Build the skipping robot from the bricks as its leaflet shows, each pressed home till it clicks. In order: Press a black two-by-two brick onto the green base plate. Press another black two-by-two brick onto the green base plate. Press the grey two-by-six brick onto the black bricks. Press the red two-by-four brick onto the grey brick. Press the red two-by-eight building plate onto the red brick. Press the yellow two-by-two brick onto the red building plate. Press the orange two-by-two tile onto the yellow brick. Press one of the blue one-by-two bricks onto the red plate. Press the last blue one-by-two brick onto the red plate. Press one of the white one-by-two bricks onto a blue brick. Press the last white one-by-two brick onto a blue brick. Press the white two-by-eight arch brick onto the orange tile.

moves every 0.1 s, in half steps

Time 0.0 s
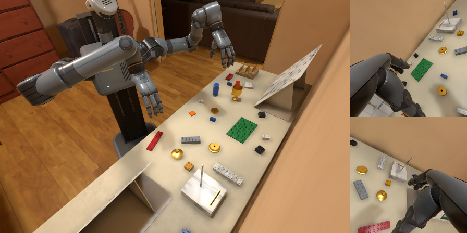C545 R469622390499600500548500412096t517487622i529606624m506607625r482607621e377587375 L549613459500600500452501588096t517513622i529394623m506393625r482393621e519627543

hold
B502500503
B506500512
B511500525
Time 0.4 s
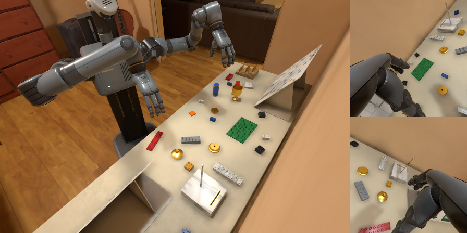C545 R471622390500600500550500413096t517487622i529606624m506607625r482607621e379587374 L550613461500600499450501587096t517513622i529394623m506393625r482393621e518627544

L502502499 B516501538
R504502500 L503502501 B521501549
L503502503 B526501557
B530502563
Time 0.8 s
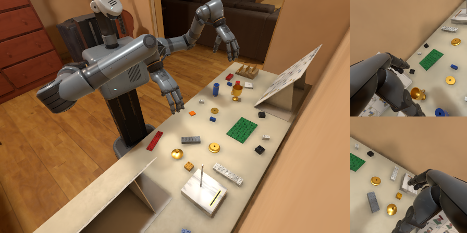C545 R488622392499600500560500420096t517487622i529606624m506607625r482607621e400587364 L557613473500600500440501580096t517513622i529394623m506393625r482393621e514628551

R502500500 B532502570
B534502574
L501500504 B535503576
B536503578
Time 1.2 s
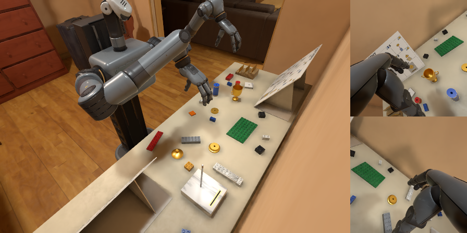C545 R520622403499600500579500438096t517487622i529606624m506607625r482607621e437587355 L566613499500600500421500562096t517513622i529394623m506393625r482393621e506628562

B535503575
L500500500 B533502569
B531502565
B527502559
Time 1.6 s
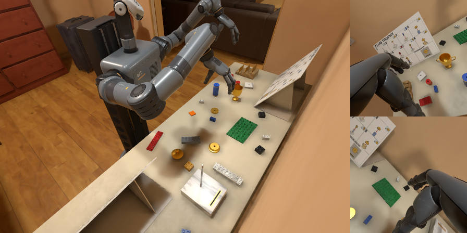C545 R544622418499600500590500456096t517487622i529606623m506607625r482607621e474587353 L569614521500600500410500544096t517513622i529394623m506393625r482393621e496628571

B523502551
L498498500 B518501539
B513501527
R497498497 B508501516
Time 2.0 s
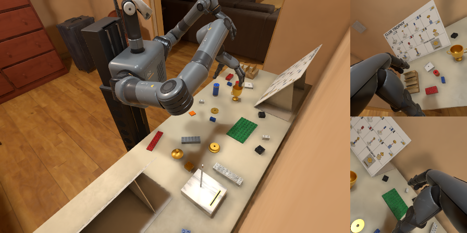C545 R554622427499600499594500466096t517487622i529606624m506607625r482607621e495587356 L568614532500600500406500534096t517513622i529394623m506393625r482393621e490628575

R496498494 L499498496 B503501509
B500501512
B500501522
R499500504 L497500503 B500501527
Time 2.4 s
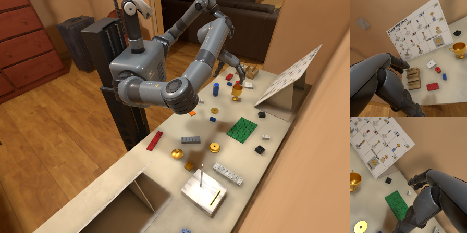C545 R556622431500600500595500469096t517487622i529606624m506607625r482607621e499587357 L566613536500600500405500531096t517513622i529394623m506393625r482393621e486627577

B500501517
R502500501 L500500500
hold
hold
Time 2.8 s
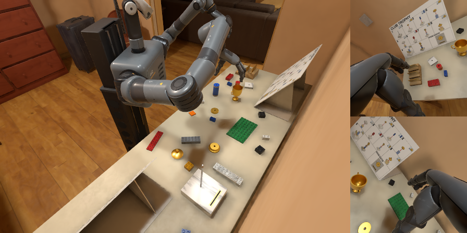C545 R557622435500600499596500472096t517487622i529606623m506607625r482607621e503587360 L563613541500600500404501528096t517513622i529394623m506393625r482393621e482627578

L500500500
R499500502
hold
hold
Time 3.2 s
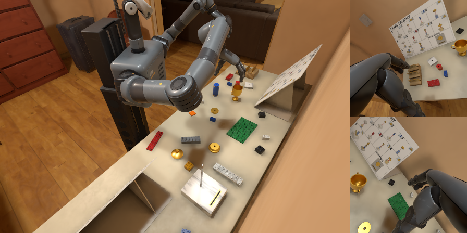C545 R557622435500600499596500472096t517487622i529606624m506607625r482607621e502587359 L564613540500600500404501528096t517513622i529394623m506393625r482393621e482627578

B500500500
Rr500499500
Rr502482501
Rr504452490
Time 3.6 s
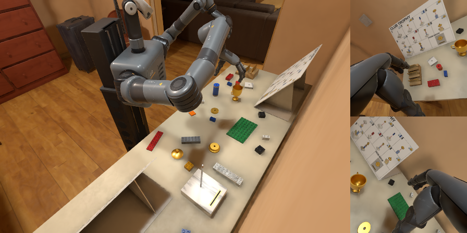C545 R557622434500600499596500472096t517487622i529606624m506607625r483594622e502587359 L564613540500600500404500528096t517513622i529394623m506393625r482393621e482627578

Rr505439462
Rr503458451
hold
Rr500498482
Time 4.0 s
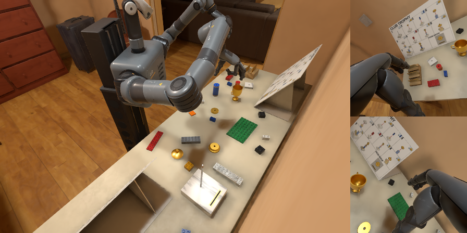C545 R557622434500600499596500472096t517487622i529606624m506607625r487541573e502587359 L564613540500600500404500528096t517513622i529394623m506393625r482393621e482627578

Rr500500492
R502500501t500502501i500498501m500498500r500500495
R512510498t500507502i499493501m500492500
R528522495t500511502i499489501m500488500
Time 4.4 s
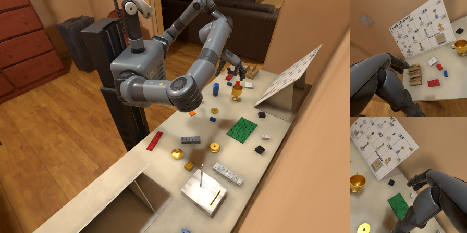C545 R559623434500600499596500472093t517491623i528600625m506601625r487541567e503587359 L564613540501600500404501528096t517513622i529394623m506393625r482393621e482627578

R547536492500498500500t500510501i499488500m500488500
R565546491501496498500t500512500i499489500m500488500
R575554488501496498500t500510500i499488500m500488500
R582562487501496498500t500510500i499488500m500488500
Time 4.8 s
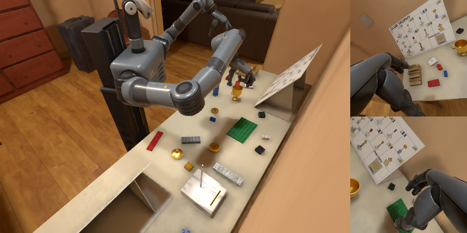C545 R573634432500600499597500475063t517506624i527584625m506586625r487540567e505593361 L564613540501600500404501528096t517513622i529394623m506393625r482393621e482627578

R584562486500494496500t500510500i500496500m500495500
R584562486500494496500t500503500i500496500m500495500
R584564486501494498500t500502500
R584564486502494496500t500503500
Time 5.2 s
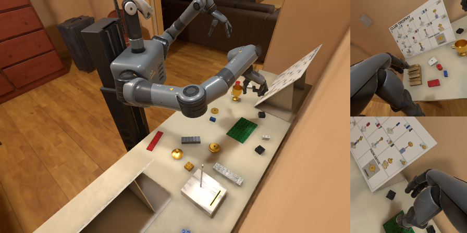C545 R592648429501600499598499479051t517512624i526579625m506579625r487540567e509600365 L564613540501600500404501528096t517513622i529394623m506393625r482393621e482627578

R583566488500494496500
R581566489500494496500i500498500m500498500
R567564490502496496500i500499500m500499500
R554558490502496496500i500501500
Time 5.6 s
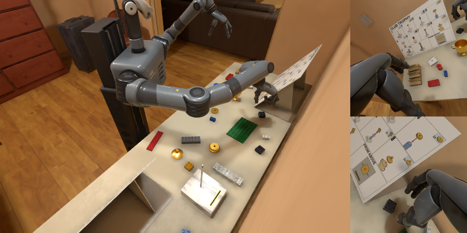C545 R608662427502600500598498483047t517515624i526578625m506578625r487540567e514608373 L564613540500600500404501528096t517513622i529394623m506393625r482393621e482627578

R535546495i500501500m500501500
R516536498
R504520500
hold
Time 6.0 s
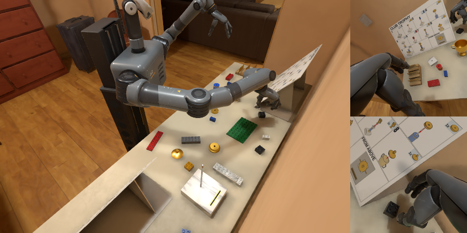C545 R611668426503600500599497484047t517515624i526579625m506579625r487540567e515612377 L564613540500600500404500528096t517513622i529394623m506393625r482393621e482627578

hold
R501514498500498500500
R503530499500496500500
R504546500500496500500
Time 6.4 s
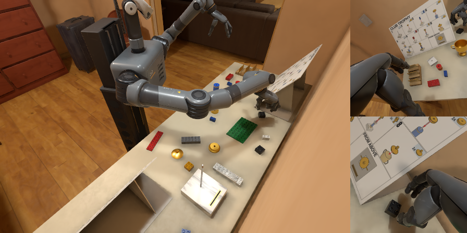C545 R611671426503600500599497485047t517515624i526579625m506579625r487540567e515614377 L564613540500600500404501528096t517513622i529394623m506393625r482393621e482627578

R506550502500496500500
R503548508500496500500
R501540509
R501530509
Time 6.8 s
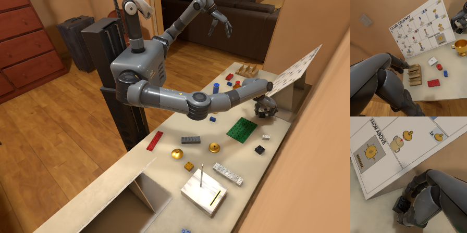C545 R612682427503600500599497488047t517515624i526579625m506579625r487540567e515618380 L564613540500600500404500528096t517513622i529394623m506393625r482393621e482627578

R500522504
R500516504
R501510503
R499508502
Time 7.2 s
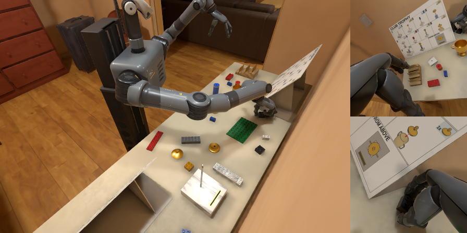C545 R612685428503600500599497488047t516515624i526579625m506579625r487540567e515620381 L563613540501600500404501528096t517513622i529394623m506393625r482393621e482627578

hold
Rt501500500
hold
R500506500t501503500i500497500m500497500
R500500500t501505500i500495500m500495500
R500492500i500495500m500495500
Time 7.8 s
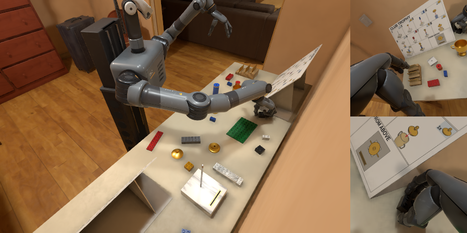C545 R612685428502600500599498488043t516516624i526576625m506576625r487540567e515620381 L563613540501600500404501528096t517513622i529394623m506393625r482393621e482627578

Rt501505500i499495500m500495500
R500494500t500504500i499495500m500495500
R500498500t500504500i499494500m500495500
Rt500504500i499494500m500495500
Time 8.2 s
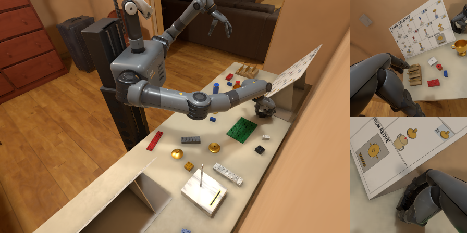C545 R612684428503600500599497488031t517522624i526569625m506570625r487540567e515619381 L564613540500600500404501528096t517513622i529394623m506393625r482393621e482627578

Rt500505500i499494500m500495500
Rt500502500i500498500m500499500
Rt501516496i499492497m500494497r500500499
Rt503530490i499486495m500487494r500500497
Rt505539484i498481493m500483492
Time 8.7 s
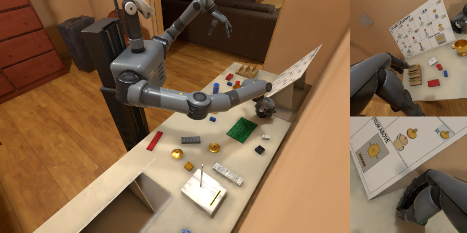C545 R612684428503600500599497488027t516524624i525567625m506567624r487541566e515619381 L564613540500600500404501528096t517513622i529394623m506393625r482393621e482627578

Rt505537485r500500497
Rt505537485i498479493m500481492r500500497
Rr500500497
R500496500r500500497
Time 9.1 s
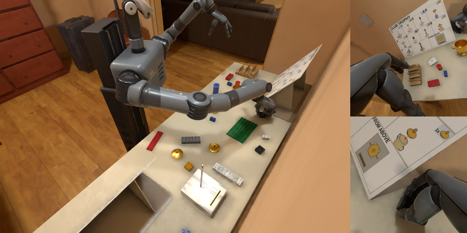C545 R612684428503600500599497488025t516525624i525567625m506567624r487541561e515619381 L564613540500600500404500528096t517513622i529394623m506393625r482393621e482627578

R500484496e497500492
R496470490r500501497
R487456479500510500500
R477446473501522498500
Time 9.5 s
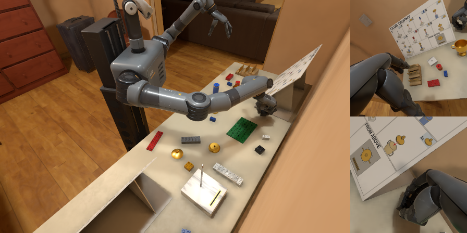C545 R611678426503600500599497485025t516525624i525567625m506567624r487541558e515617377 L564613540500600500404500528096t517513622i529394623m506393625r482393621e482627578

R459452468500530500500r500501499
R446462464499534502500
R438476463499536502500
R433486463500538500500
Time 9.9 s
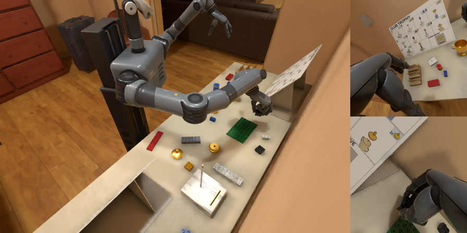C545 R598669418504600499591496458025t516525624i525566625m506567624r486542557e511611368 L564613540500600500404500528096t517513622i529394623m506393625r482393621e482627578

R431494462499538502500
R432502465499538502500
R445520472499534502500
R461536479499528502500
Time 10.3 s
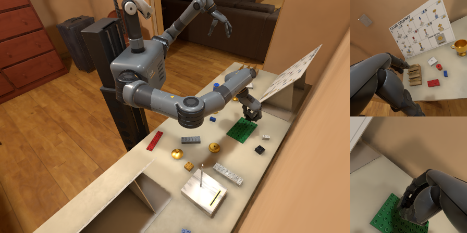C545 R585671411504600499577496436025t516525624i525566625m506567624r486542557e507609361 L564613540500600500404501528096t517513622i529394623m506393625r482393621e482627578

R479538489499518502500
R494530498
R500518500
R500506500499500502500
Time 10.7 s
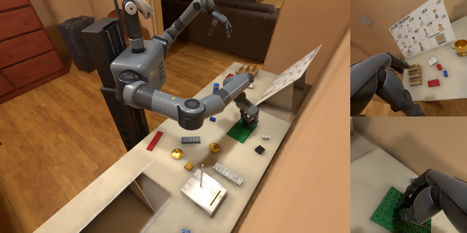C545 R584677410503600498573497432025t516525624i525566625m506567624r486542557e508611362 L564613540500600500404500528096t517513622i529394623m506393625r482393621e482627578

hold
hold
R499508502502500501500
R498518504505500504500
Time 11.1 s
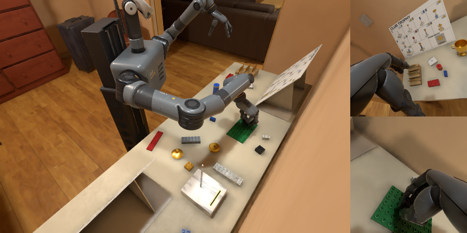C545 R584678410502600499573498432025t516525624i525566625m506567624r486542557e508612362 L564613540500600500404501528096t517513622i529394623m506393625r482393621e482627578

R499518502e498520499
R500512500e498516499
R500508500e500502500
R500506500e500502500
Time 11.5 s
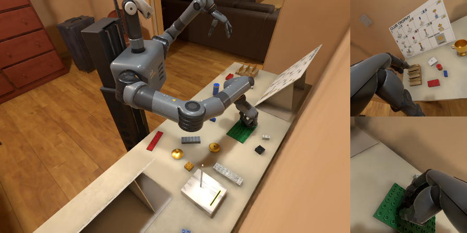C545 R584680410500600500573500432025t516525624i525566625m506567624r486542557e508614362 L564613540500600500404500528096t517513622i529394623m506393625r482393621e482627578

R500506500e500502500
R500506500e500500500
R500504500e500500500
Re501504503
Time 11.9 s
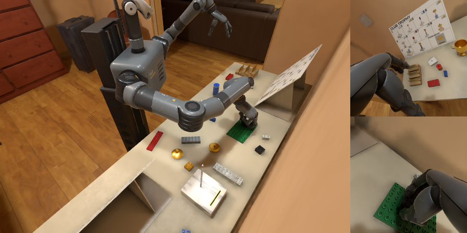C545 R584681410501600500573499432025t516525624i525566625m506567624r486542557e508614362 L564613540501600500404501528096t517513622i529394623m506393625r482393621e483627578

hold
hold
R502504501500502500500
R502502501500504500500
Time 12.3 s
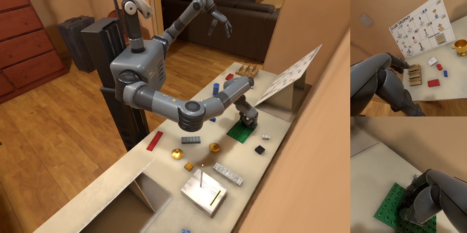C545 R584681411501600500573499431025t516525624i525566625m506567624r486542557e508615362 L563613540501600500404501528096t517513622i529394623m506393625r482393621e482627578

hold
R499502502
R500502500t506538484m500482493
R501502498
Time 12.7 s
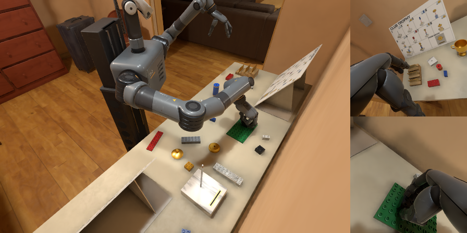C545 R584681411501600500572499430025t516525624i525566625m506567624r486542557e508615363 L564613540500600500404501528096t517513622i529394623m506393625r482393621e482627578

hold
R501504498
R500508500
R500512500
R500516500
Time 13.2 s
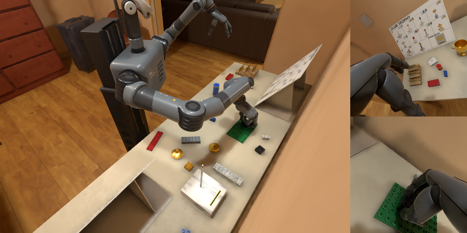C545 R584682411501600500572499430025t516525623i525566625m506567624r486542557e508615363 L563613540501600500404501528096t517513622i529394623m506393625r482393621e482627578

R501520498
R501522498
R501524498
R501526498
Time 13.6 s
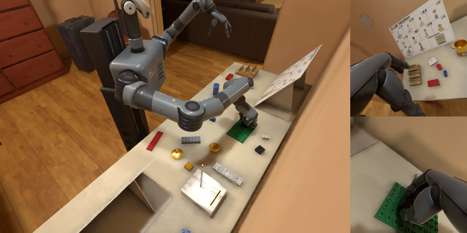C545 R584682411502600500572499430025t516525623i525566625m506567624r486542557e508615363 L563613541501600500404501528096t517513622i529394623m506393625r482393621e482627578

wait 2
R501512498500500500500t502520494i499489497m500490496
R500502500t500501500i500499500m500499500
R500500500t500499500i500501500m500501500
R500496500t500499500i500502500m500502500
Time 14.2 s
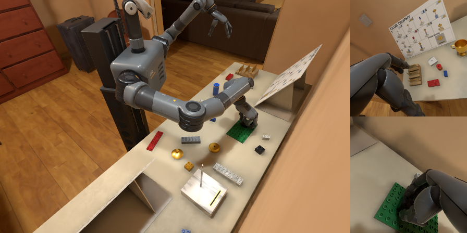C545 R584682411501600500572499430029t516522624i525567625m506568625r486542557e508615363 L564614540500600500404500528096t517513622i529394623m506393625r482393621e482627578

R500480500t500499500i500502500m500502500
R500462496t500499500i500503500m500502500
R502448475500504500500t501493500i501507500m500508500r500499504
R507442447500508500500t501492500i501509500m500509500r500499505
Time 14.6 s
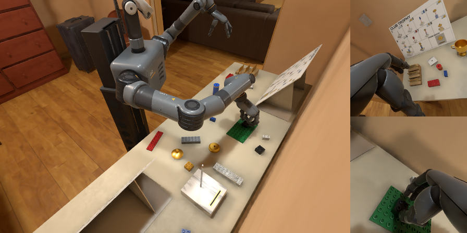C545 R584675408502600500571499429035t516520624i526572625m506572625r487542558e507611361 L564613541500600500404500528096t517513622i529394623m506393625r482393621e482627578

R510452420498512499500t501494500r500499505
R513468403498514499500t500498500r500499505
R514480395498514499500r500499504
R514488395498512499500r500499503
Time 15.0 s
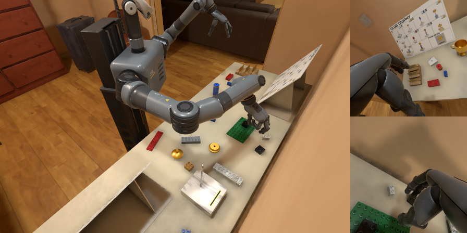C545 R587667389502600499564498423048t517514624i526578625m506579625r487540565e501607353 L564613540500600500404501528096t517513622i529394623m506393625r482393621e482627578

R512498405498512499500r500500502
R511508422498510499500
R508520451498506499500
R503526477
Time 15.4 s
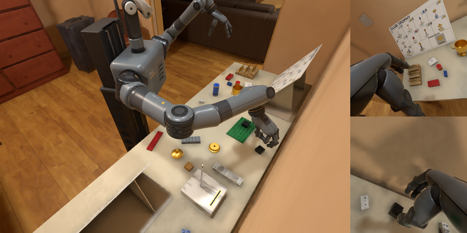C545 R589669372502600498558497419048t517514624i526578625m506579625r487540567e498607349 L564613540500600500404501528096t517513622i529394623m506393625r482393621e482627578

R501518494
hold
hold
R499520497500502500500
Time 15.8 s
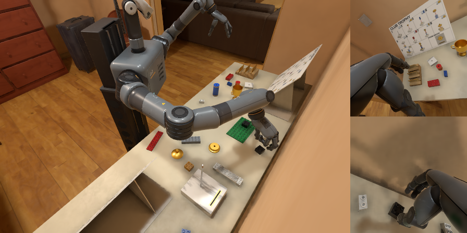C545 R589671371503600497558496419048t517514624i526578625m506579625r487540567e498608349 L564613540500600500404501528096t517513622i529394623m506393625r482393621e482627578

R499540497
R499550497500502500500
R501546498500502500500
R500536500
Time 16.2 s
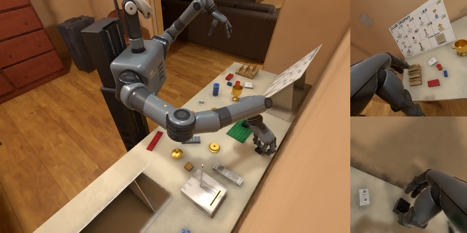C545 R589680370502600497557496418048t517514624i526578625m506579625r487540567e498612350 L564613540500600500404500528096t517513622i529394623m506393625r482393621e482627578

R499526502
R500514500e498512499
Re498512499
hold
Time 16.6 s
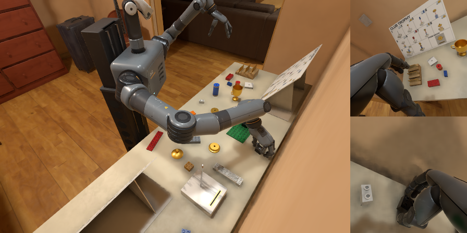C545 R589684370502600497557496418048t517514624i526578625m506579625r487540567e499615350 L564613540500600500404500528096t517513622i529394623m506393625r482393621e483628578

hold
R499498502t500503500i500497500m500497500
R499496502t500505500i499494500m500495500
Rt500505500m500495500
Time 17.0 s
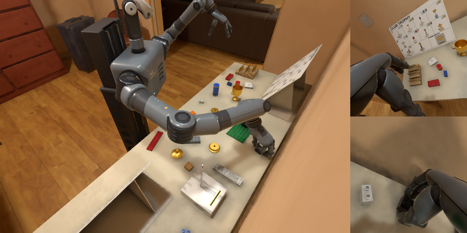C545 R589683371502600497557496418040t517518624i526574625m506575625r487540567e499615350 L564613540500600500404501528096t517513622i529394623m506393625r482393621e483627578

Rt500505500i499494500m500495500
Rt500504500i499494500m500495500
Rt500504500i499494500m500495500
Rt500504500i499493500m500495500
